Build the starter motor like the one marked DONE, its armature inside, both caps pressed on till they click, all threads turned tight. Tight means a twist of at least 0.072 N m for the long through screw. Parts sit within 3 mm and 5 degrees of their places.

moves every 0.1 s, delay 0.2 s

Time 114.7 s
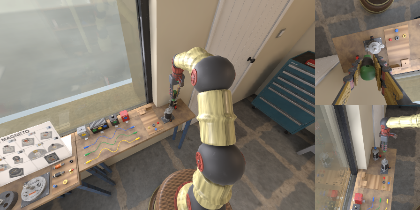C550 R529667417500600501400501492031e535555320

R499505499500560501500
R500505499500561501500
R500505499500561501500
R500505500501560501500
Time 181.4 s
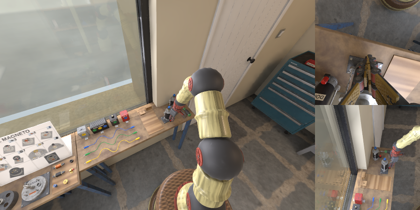C550 R528724402488598513429500429000e538572334

hold
R500511499
R500501499
R500497499
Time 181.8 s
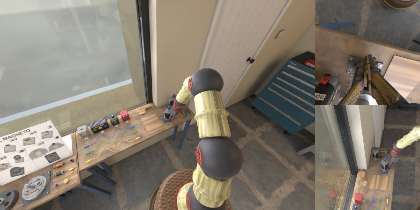C549 R528724403487598513429500429000e538572334

R500495498500500500518
R500495497
R501495497
hold
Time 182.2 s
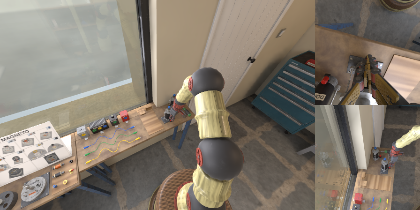C550 R528724400488599512429500429000e538570329

hold
hold
hold
hold
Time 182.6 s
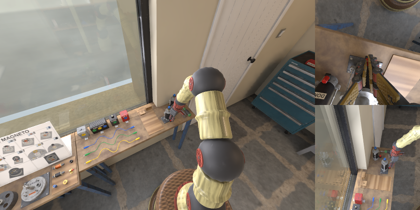C550 R529723400488599512429500429011e538570330

R500499499
R499504499
R499509499
R499509499
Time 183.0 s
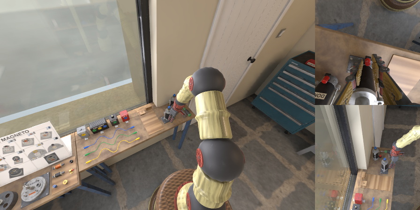C550 R529723400488599512429500429024e538570330

R499505500
hold
R500500499
R501499499500501500483
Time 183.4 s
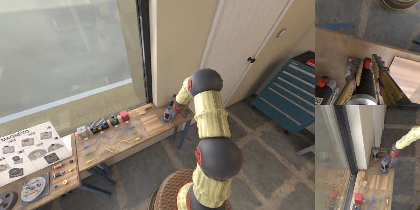C550 R528727400488599512429500429024e538572332

hold
hold
hold
hold
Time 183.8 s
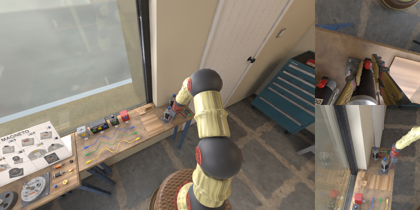C550 R528727400488599512429500430021e538573332

hold
hold
hold
R500498499
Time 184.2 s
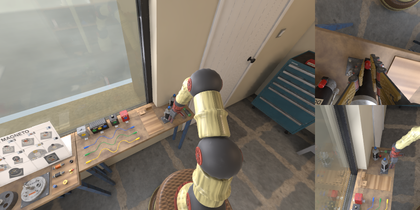C550 R528727400488599512429500430015e538573332

R500496499
hold
R500495499
hold
hold
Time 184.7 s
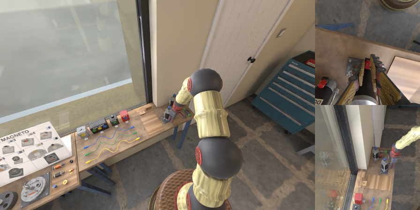C550 R528727400488599512429500430015e538572331

R500496499501500501500
R500497499501500501510
hold
hold
hold
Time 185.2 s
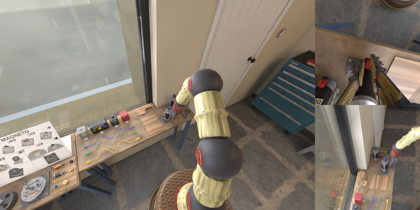C550 R528727400487598512429500430015e538572331

R500500498
hold
hold
hold
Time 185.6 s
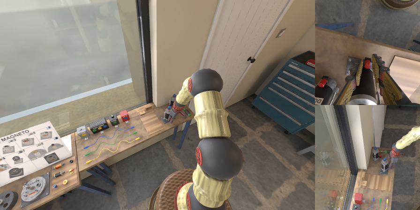C550 R528727400487598512429500430025e538572332

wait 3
R501498498
hold
hold
R500498499
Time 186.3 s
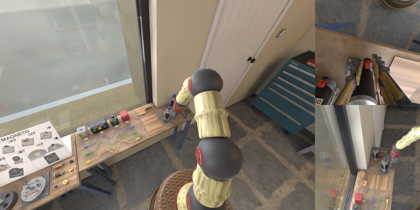C550 R528727400487598512429500430025e538572331

hold
R500496499
R500485499
R501472498501500500525
R508461495503500502500
R517459489504500505540
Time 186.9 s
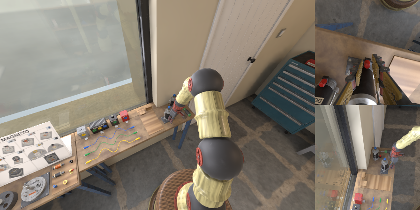C550 R528723400487598513429500430025e539568328

R526462484506500507540
R530469480506500507540e521481471
R528479479505500506540e518487477
R522487483504500504540e513492484
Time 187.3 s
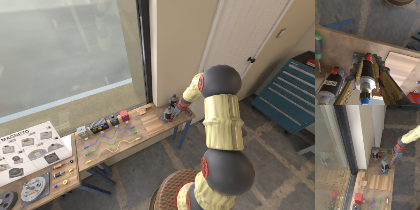C550 R536707395480596520429500430025e546558314

R512496489501500502540
R504497496500500500536
hold
hold
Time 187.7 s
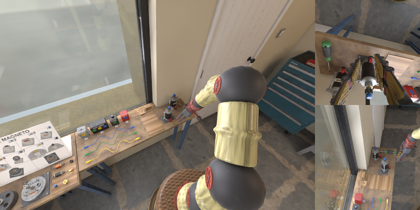C550 R544703390475594524429499430047e549556309

hold
hold
hold
hold
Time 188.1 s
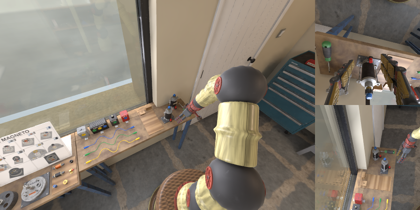C550 R544703390476594524429500430070e549555309

hold
hold
hold
hold
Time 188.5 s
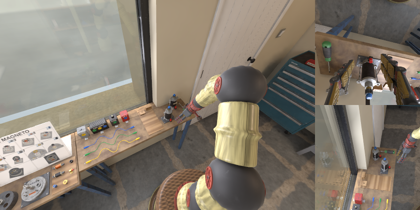C550 R544703390476594524429500430070e549555309

hold
hold
hold
hold
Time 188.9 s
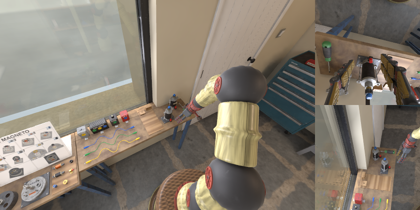C550 R544703390476594524429500430070e549555309

done
